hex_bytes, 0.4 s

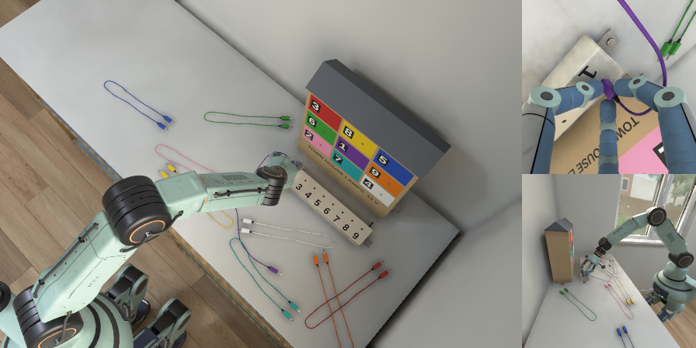R 89 1232 536, 25 79 57, 32 -62 72, 14, tips 0 -15 146, 14 7 146, -13 6 146. Base. Camera 1284, 1 92 38, 100 -1 0

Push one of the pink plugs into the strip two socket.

8018287D2800800800D5F8008008008058017FC8028027FC800800800
